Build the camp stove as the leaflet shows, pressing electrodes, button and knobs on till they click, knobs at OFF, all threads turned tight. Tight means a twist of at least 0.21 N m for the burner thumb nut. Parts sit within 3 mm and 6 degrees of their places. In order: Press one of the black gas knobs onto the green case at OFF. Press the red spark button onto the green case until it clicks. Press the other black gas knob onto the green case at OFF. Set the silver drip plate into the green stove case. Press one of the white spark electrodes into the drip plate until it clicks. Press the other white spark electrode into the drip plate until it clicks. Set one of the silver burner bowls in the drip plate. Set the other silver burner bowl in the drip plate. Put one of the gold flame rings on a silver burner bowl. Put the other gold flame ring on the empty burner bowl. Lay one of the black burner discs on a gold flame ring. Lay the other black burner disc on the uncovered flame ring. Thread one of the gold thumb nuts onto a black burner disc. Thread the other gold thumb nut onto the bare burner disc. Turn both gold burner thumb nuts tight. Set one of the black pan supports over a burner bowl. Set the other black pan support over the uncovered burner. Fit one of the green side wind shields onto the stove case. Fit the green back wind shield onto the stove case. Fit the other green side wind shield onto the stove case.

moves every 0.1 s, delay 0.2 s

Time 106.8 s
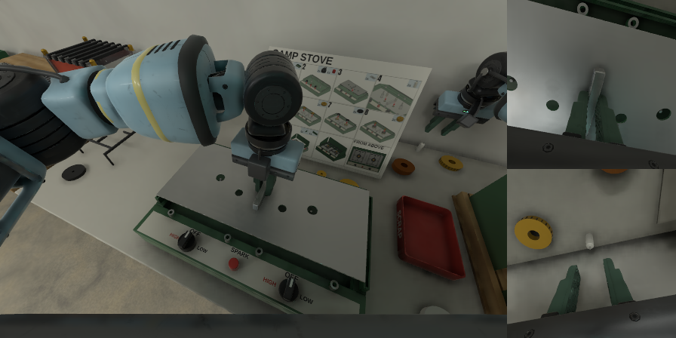C549 R638598374513595528408500540032e619545283 L503586313498600500592501461011e427536306 E500549

R500522500 L500521499
R500516499 L500520499
R500508500 L500515500
L500511500
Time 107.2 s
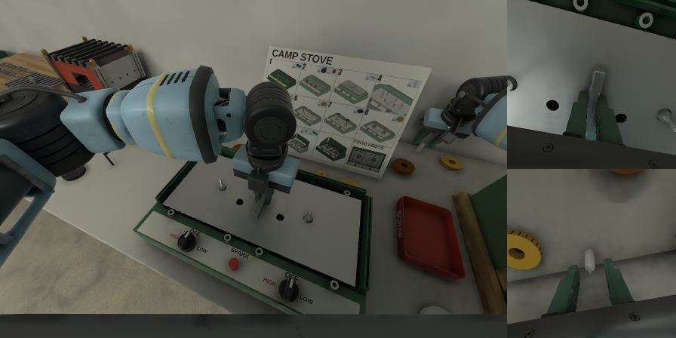C549 R638611375513595528408500540032e617551285 L503596313499600499592501460011e427542306 E500549

L500505500
hold
hold
R500500500500500500468 L500500500500500500520
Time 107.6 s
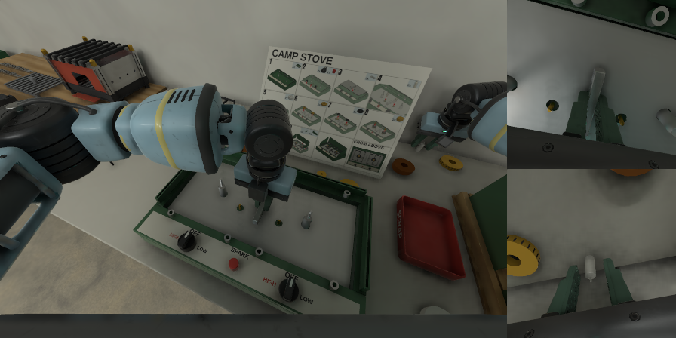C549 R638613375513595528408500540032e617552285 L503601313498600500592501460012e427545306 E500549

hold
hold
hold
hold
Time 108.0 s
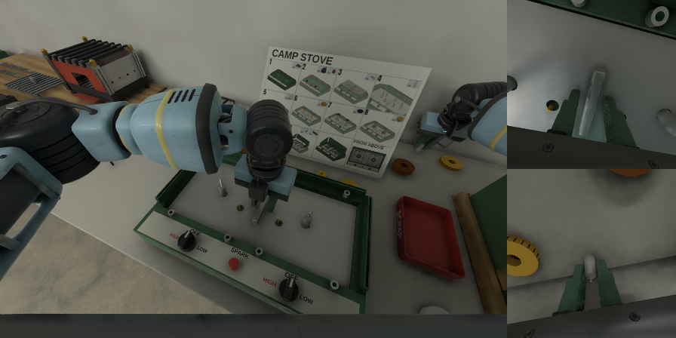C549 R638613375513595528408500540012e616552285 L503601313499600500592501460032e427545306 E500549

hold
R500492499 L500494500
R499479499 L500482500e501487501
R497466496 L498470505e499480500
R493458492 L495462513
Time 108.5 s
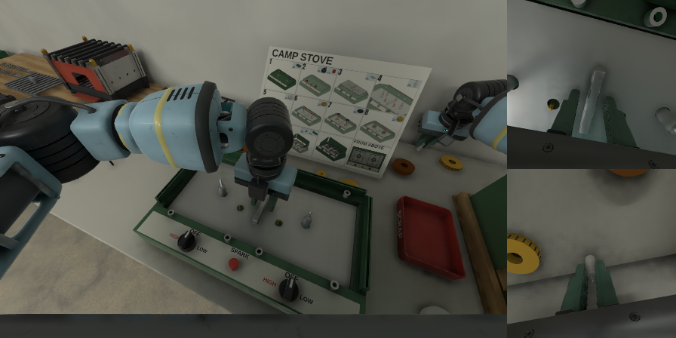C549 R638610375513595528408500540012e617551284 L503599313498600499592501460032e427544306 E500549

R488454486500499501500 L493464519501491499500
R481460479499498501500 L492475521501475498500
R473465472498493500500 L492481523501462497500
R464472464497485500500 L492483525501456496500e492490498
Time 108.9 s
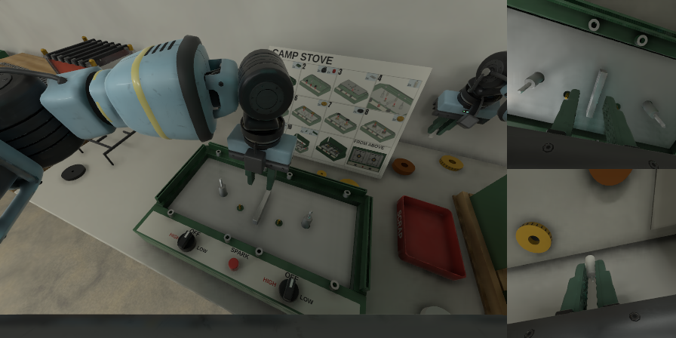C549 R634592370512595528408500539012e622544280 L501585319500600500595501470032e426536305 E500549

R458479458497480501500e521491470 L491485527501453495500e490488497
R456487455497480501500 L490486530500452495500
R453492455497482501500 L489486533499452494500
R451497455497482501500 L489486535499452493500
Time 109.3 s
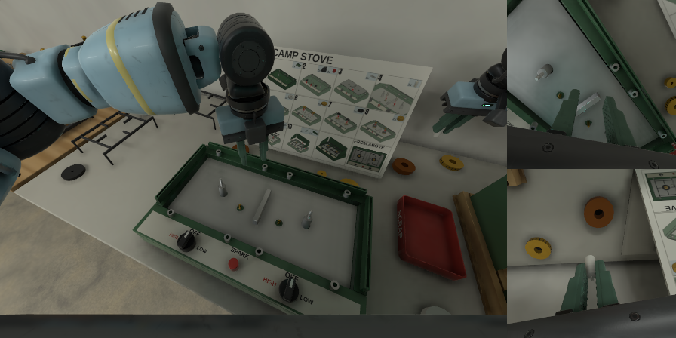C549 R618580355506596528402501518012e632540268 L497577330505600504593494536032e422532305 E500549

R449498457497482501500 L488486536498452493500e495495498
R448498458498483501500 L488486536497453493500e498492498
R446498462499483501500 L488487536497453492500
R443498465499483501500 L488487536496453492500
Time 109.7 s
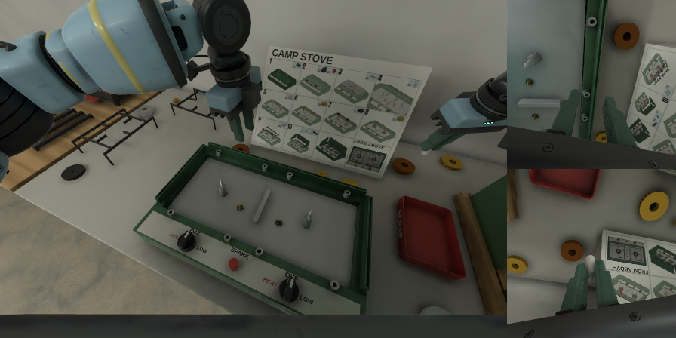C549 R597578335499597526400501492012e637540258 L492571345511599508545488589032e419530304 E500549

R441498468499482502500e494496512 L488486536495453491500
R439498471499482502500e490494519 L488487535495454491500e508494501
R439497474499483501500e485494527 L490489529495462492500e507494500
R437497477500483501500e479493534 L493491521496472493500
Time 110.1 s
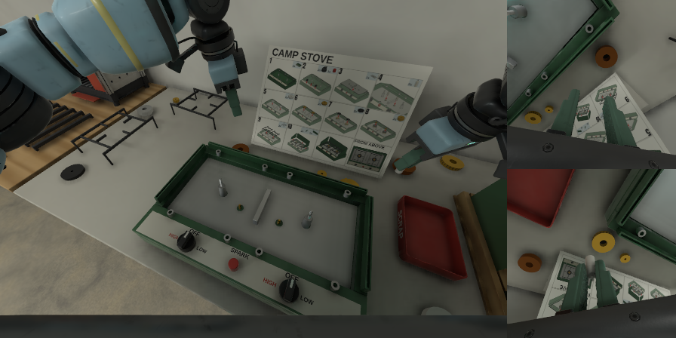C549 R573576320492597524406500467012e636538259 L487565361517598512475493596032e421527303 E500549

R437499480501483501500e474495538 L496497513498483496500
R435497482501483502500e467493541
R436500483501482502500e462495541 L500500501500499500500
R437505484502480502500e461498538
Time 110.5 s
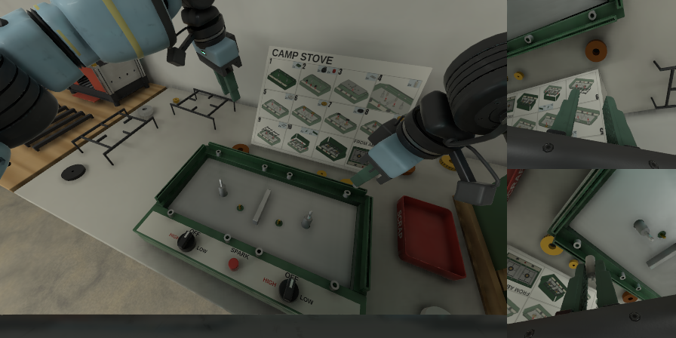C549 R545575311485596522417499444012e628536273 L484562369520597515441500581032e423526304 E500549

R440515485502482502500
R448527487502488501500
R462532490501493501500
R481531495
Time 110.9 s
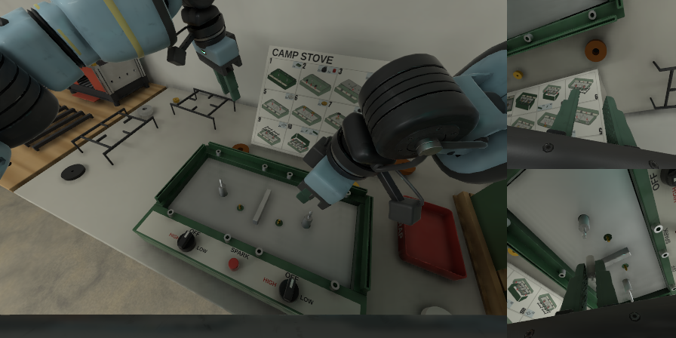C549 R519579304477595519435499424012e610535290 L484562369520597515441500581032e424526304 E500549

R495522499
hold
R500502500
L499500500
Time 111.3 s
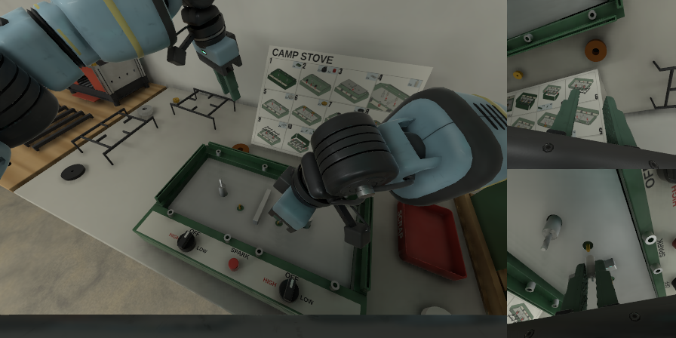C549 R511591301476595518438499422012e601542296 L484562369520597515441500581032e424526304 E500549

hold
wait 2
R501500500
hold
hold
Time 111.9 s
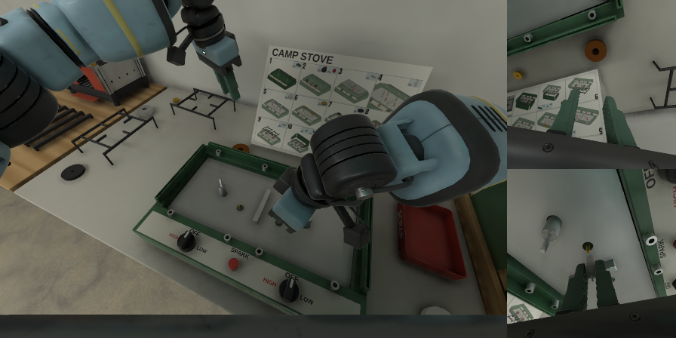C549 R511591301476595518438499422012e601543296 L484562369520597515441500581032e424526304 E500549

hold
R501504500
R502508500
R502510500
R501510500
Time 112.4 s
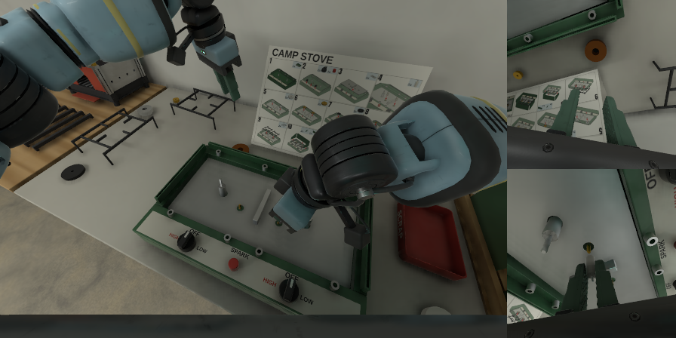C549 R512591301476595518438499422012e601543296 L484562369520597515441500581032e424526304 E500549

R500507500
hold
hold
R500499500
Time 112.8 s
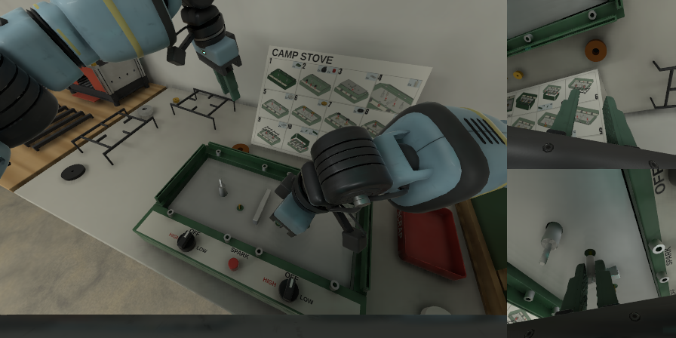C549 R512594302475595519438499422012e602545296 L484562369520597515441500581032e423526304 E500549

R500494500
R499489500
R500489500
R500493500
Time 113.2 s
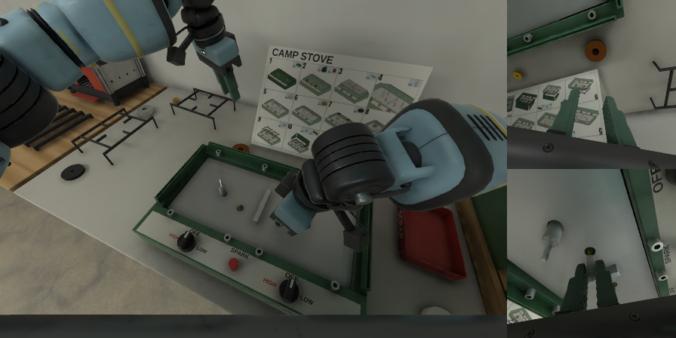C549 R512593301476595518438499422012e602544296 L484562369520597515441500581032e424526304 E500549

hold
hold
hold
R500505500
R500510500
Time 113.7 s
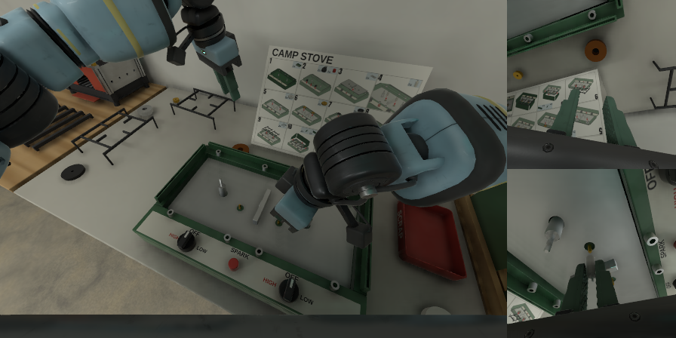C549 R512590301476595519438499422012e602543296 L484562369520597515441500581032e424526304 E500549

R500512500e499503500
R500511500501500500500
R500507500
hold
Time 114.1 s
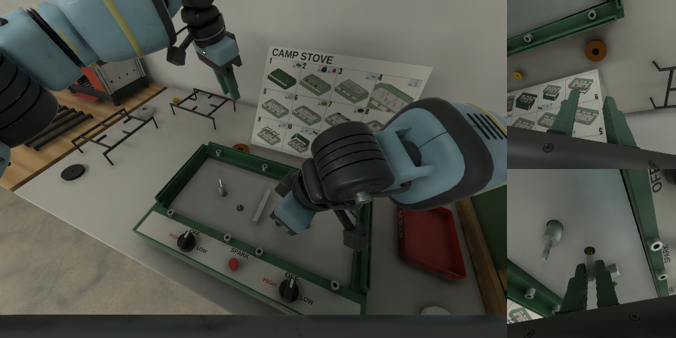C549 R512594301476595518438499422012e602544296 L484562369520597515441500581032e424526304 E500549

hold
R500499500
R500494500
R500489500
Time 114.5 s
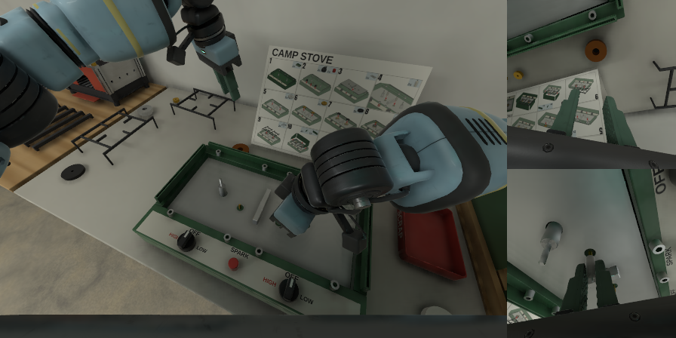C549 R512594302475595520438500422012e602544296 L484562369520597515441500581032e424526304 E500549

R500489500
R500494500
hold
hold
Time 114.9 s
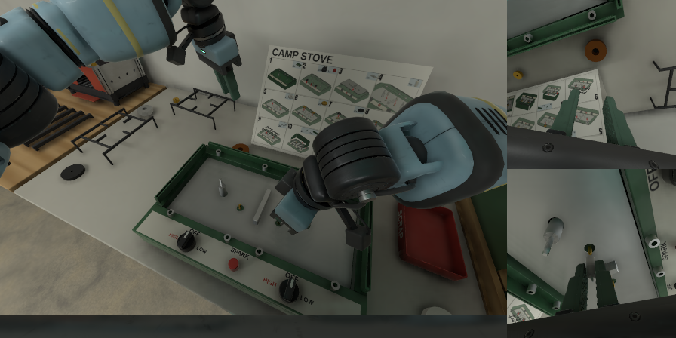C549 R512591301476595519438500422012e602542296 L484562369520597515441500581032e424526304 E500549

hold
R500504500
R500509500
R500512500
R500511500
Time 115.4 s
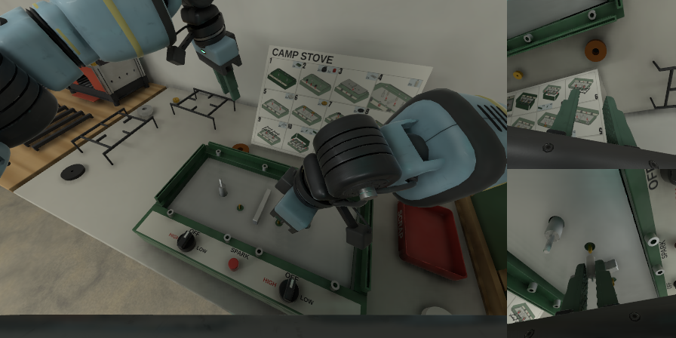C549 R512591301476595519438500422012e602542296 L484562369520597515441500581032e424526304 E500549

R500507500
hold
hold
hold
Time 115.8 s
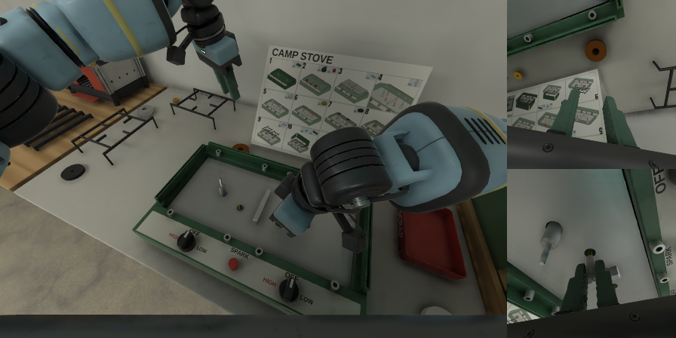C549 R512594302475595520438500422012e602544296 L484562369520597515441500581032e423526304 E500549

R500499500
R500493500
R500489500
R500489500
R500494500
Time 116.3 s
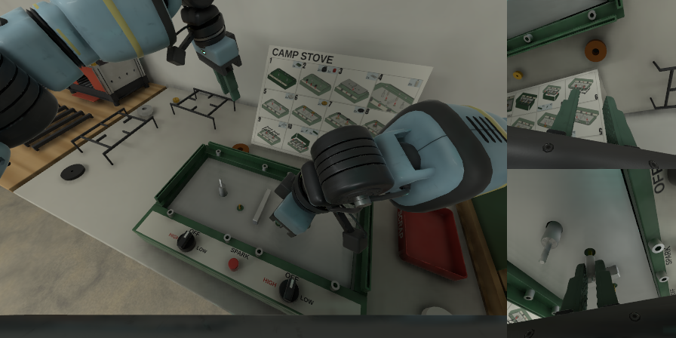C549 R512593301476595519438500422012e602544296 L484562369520597515441500581032e424526304 E500549

hold
hold
L500501487
L501503473
